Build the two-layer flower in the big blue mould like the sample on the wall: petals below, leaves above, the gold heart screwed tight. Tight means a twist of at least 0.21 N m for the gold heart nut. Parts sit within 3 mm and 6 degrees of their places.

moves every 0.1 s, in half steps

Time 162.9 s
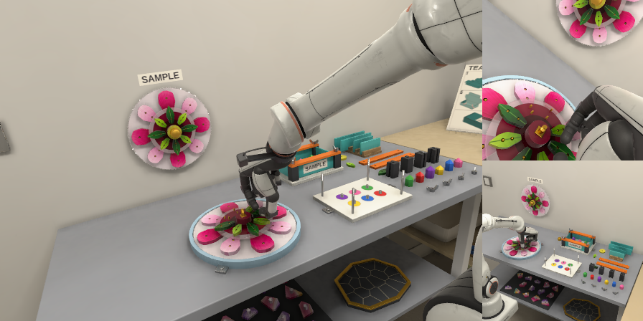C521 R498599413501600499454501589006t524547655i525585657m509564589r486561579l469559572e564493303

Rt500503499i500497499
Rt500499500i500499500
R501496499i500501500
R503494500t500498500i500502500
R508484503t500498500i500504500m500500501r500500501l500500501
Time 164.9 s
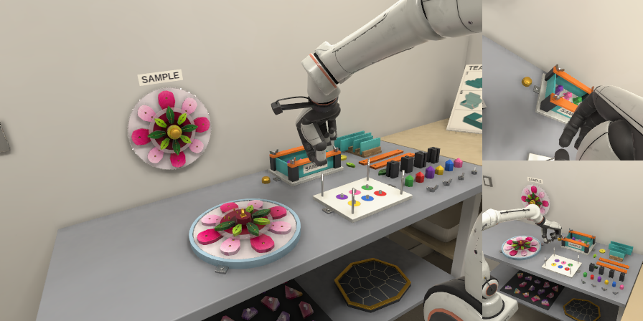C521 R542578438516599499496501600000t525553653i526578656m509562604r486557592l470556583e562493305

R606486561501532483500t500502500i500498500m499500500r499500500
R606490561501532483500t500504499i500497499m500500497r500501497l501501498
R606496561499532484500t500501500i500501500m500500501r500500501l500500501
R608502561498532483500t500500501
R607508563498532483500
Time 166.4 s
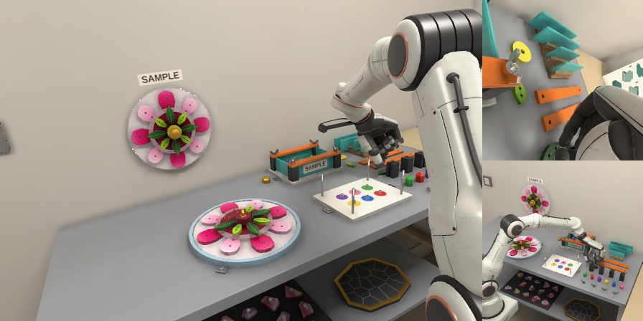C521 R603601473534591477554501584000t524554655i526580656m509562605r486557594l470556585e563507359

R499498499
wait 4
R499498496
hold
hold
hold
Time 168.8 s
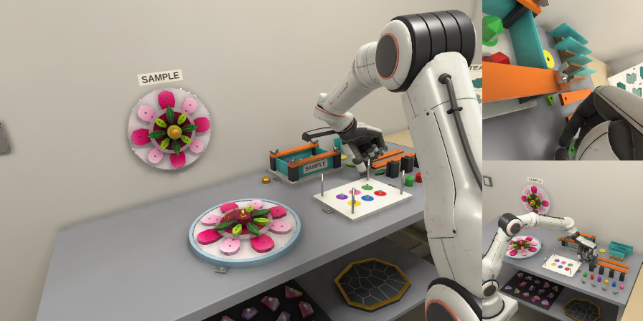C521 R590606471534591477554500584000t524554655i526580657m509562605r486557594l470556585e559507359

R497482497
R500470497
R501464499i499500500
R501476499i499500500
hold
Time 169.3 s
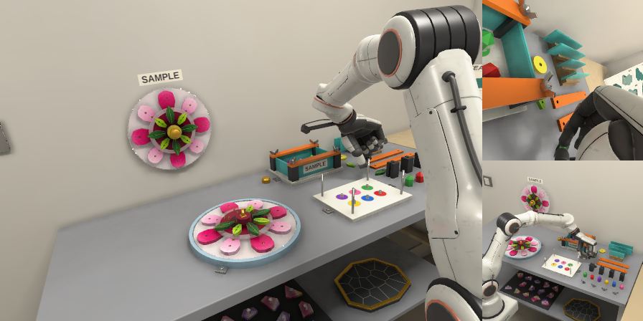C521 R590600471534591477554501584000t524554655i526580657m509562605r486557594l470556585e559506357

hold
hold
R511498498495512494500
R526500496492524488500
R531508496489532488500
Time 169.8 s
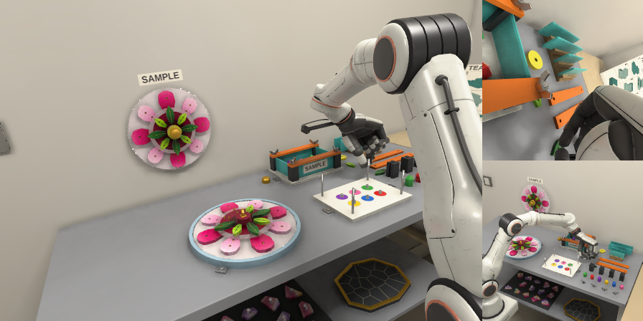C521 R592600471535589472561501579000t524554655i526580657m509562605r486557594l470556585e558509361

R533508495488532487500
R530512495488530487500
R526514496489524491500
R519516497492514494500
R513514496
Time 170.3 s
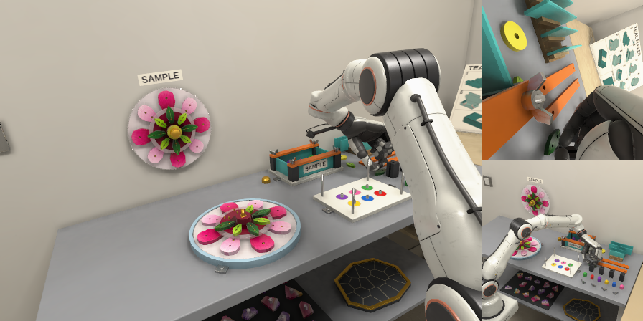C521 R600603469534583455578501562000t524554655i526580657m509562605r486557594l470556585e558519374

R506514497
R500512497
R492508497
R483504496i500500501m499500500
R475504496
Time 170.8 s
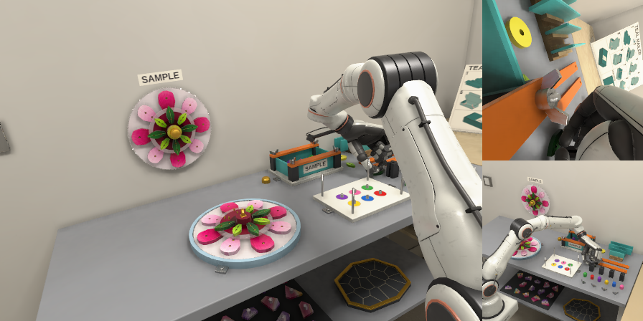C521 R599605469535582455579500562000t524554655i526579656m509562605r486557594l470556585e558520374

R468504494
R464504492i500501501
R465504491
R472504493
R479502495
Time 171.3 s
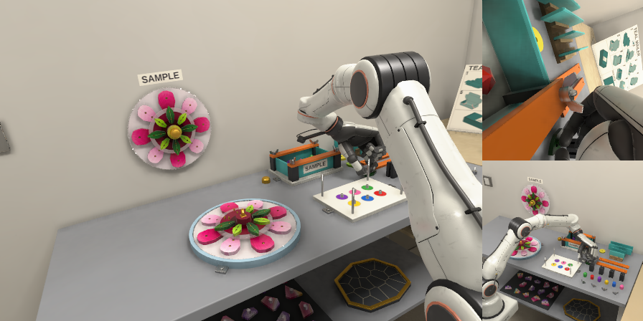C521 R591605468535582455578500562000t524554655i527579656m508562605r486557594l470556585e555520374

R489496497
R497486497501498501500
R502470496509490508500m499500501
R502462496515484514500i501500500
R500472497512488511500
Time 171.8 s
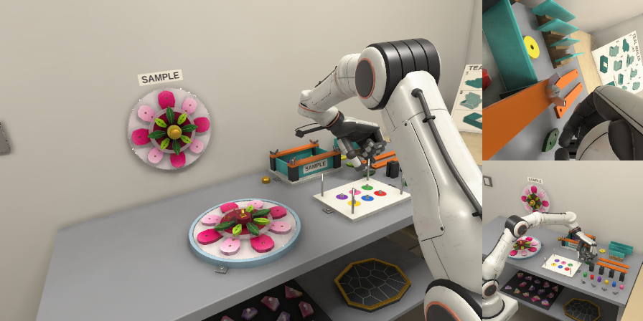C521 R589600468534586462574501567000t524554655i527580657m507562606r486557594l470556585e556514367

R499490499m499500500
R499500499501500501500
hold
R501494499t500497500i500502500
R501484504501496501500t500491500i499508499
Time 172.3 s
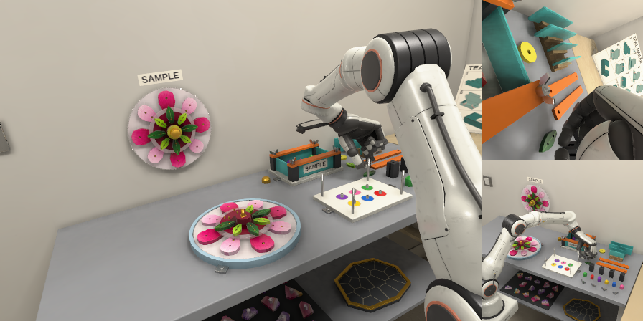C521 R589599469532588465573501568000t524553655i528580657m507562606r486557594l470556585e556512365

R502474514503490503500t500490500i499509500
R504470526505476506500i499507500
R508474536509464510500
R511478536512458513500
R510482532512452516500
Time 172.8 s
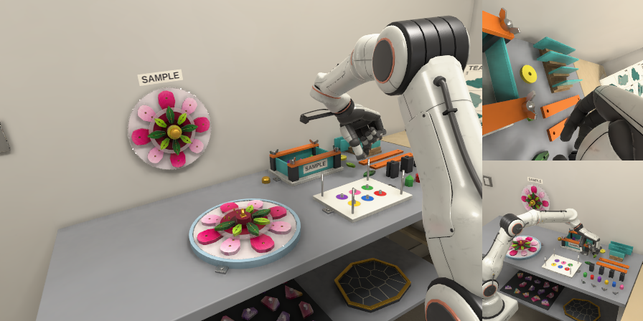C521 R590593476533591475557502582011t524544655i527589657m507562606r486557594l470556585e559508360

R509488525510450518500i499500500
R508490517509450519500
R508494509507454520500m501500500
R508496503506458519500
R507500496505460517500
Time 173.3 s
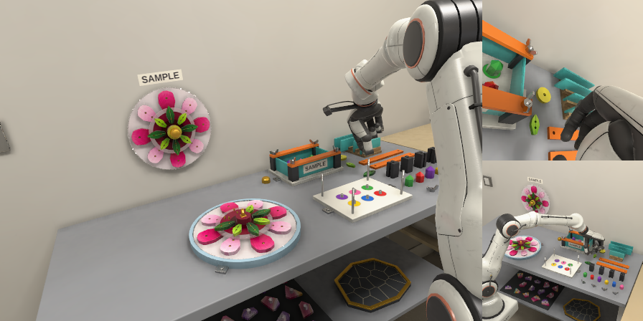C521 R592592483523597495511503599011t524543655i526589657m507561606r486557594l470556585e566503352

R505502490505462517500
R505502488502464517500
R504506483499462517500i499500500m501500500
R501510477499460517500
R502518472498460518500
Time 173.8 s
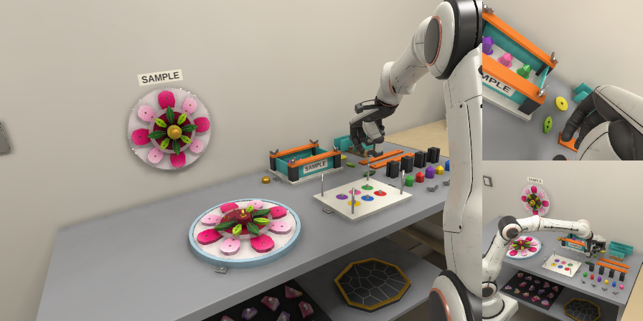C521 R592593481512599501478502597011t524543655i525590657m508561606r486557594l470556585e572504351

R501528465495460518500
R499534466495468515500
R497534476498480510500
R498528486498490504500
hold
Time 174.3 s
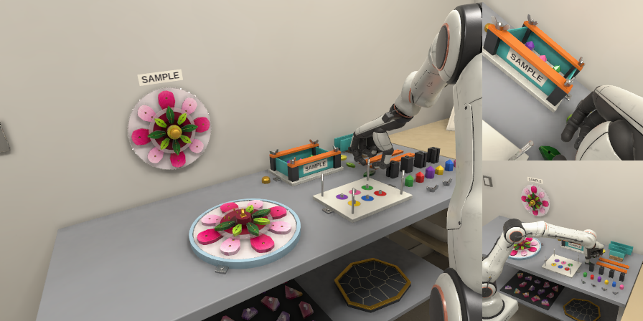C521 R591601474500600500451500587011t524543655i525590657m509561606r486557594l470556585e577506354

hold
hold
R500512497
R502524496
R502524496
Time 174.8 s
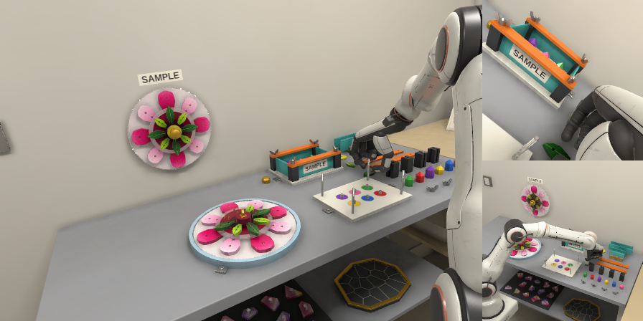C521 R591605473500600499451501587011t524543655i525590657m509561606r486557594l470556585e578507355

R500512497
R499504499500500500500
hold
hold
hold
Rt500505500i500494500
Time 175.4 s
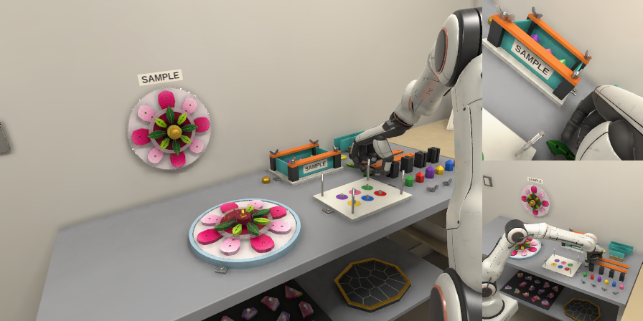C521 R591607473500600499451501587011t524543655i525590657m509561606r486557594l470556585e578507356

hold
Ri500494499
Rt500503500i501494499
Rt500500499i500497498m500501500r500500499
Rt501502498i501496498m500501497r500500496l500500497
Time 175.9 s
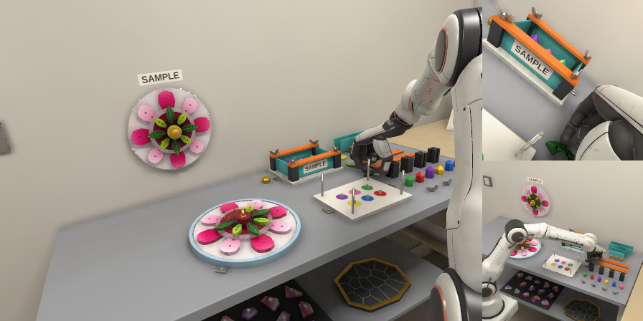C521 R591607473500600499451501587005t524546655i525584657m509561605r486557594l470556584e578507356

Rt501505497i501494497m500499495l501500496
Rm500500495r500500496
Rt501507497m500500495r500500496l501501496
R500496497m500500495r500500496
Ri501494497m500500496r500500496l501501497
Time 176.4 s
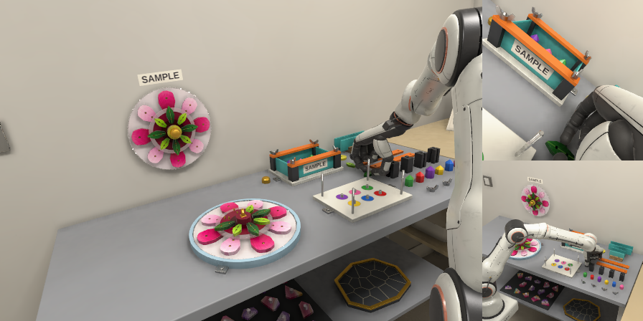C521 R591607473500600499451501587005t525546655i525584657m509561597r486557587l470557578e578507356

Rm500500496r499501496l500501497
Rm500500496r499501496l500501497
Rm500500496r500501496l500501497
Rm500501496r500501496l500501497
R499488499
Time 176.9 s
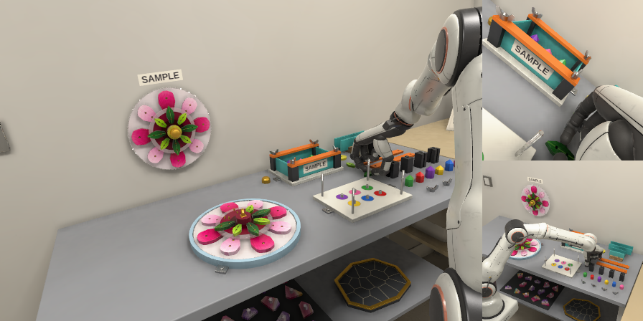C521 R591607473500600499451501587005t525546655i525584657m509562591r486558581l469558573e578507356

R499472499
R490450498500502500500m500502499r499502499l500501499
R478426493500506500500
R458414489500512500500
R436414485500522500500r500502499
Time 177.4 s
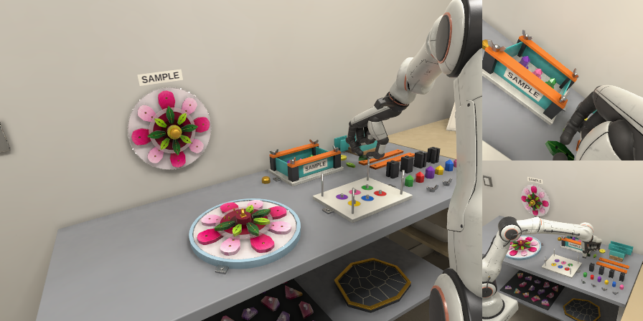C521 R585590472499600499457500590007t525546655i525584657m509564589r486560580l469560572e574503349

R418428480500530500500
R409442477500534500500
R408456475500534500500
R412468474500534500500
R417478473500534500500
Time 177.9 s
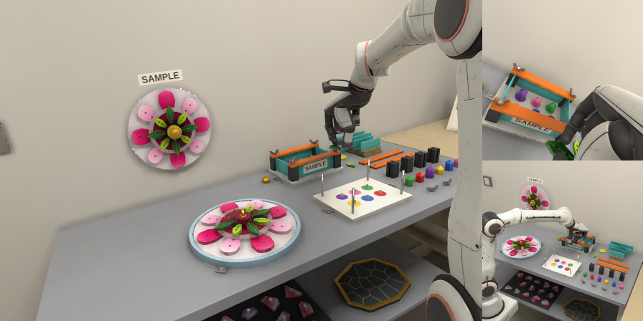C521 R561577465500600500488500599007t525546655i525584657m509564589r486561579l469560572e563496332

R417484470500534500500
R418490469499534501500
R418492469499536501500
R416496466499538499500
R413500463499538499500
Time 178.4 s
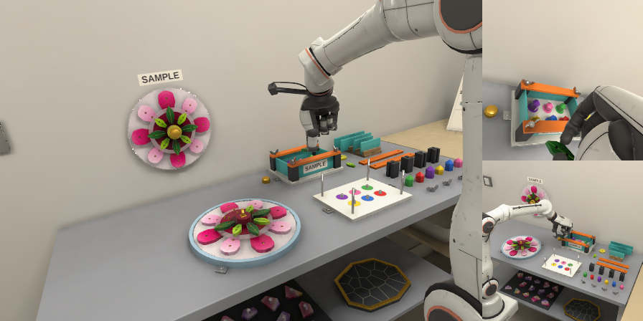C521 R538575456501600500523500597007t525546655i525584657m509564589r486561579l469560572e558494323

R408506457499540501500
R404510449499544501500
R401514446497546500500
R400518442497546500500
R403524439496546501500
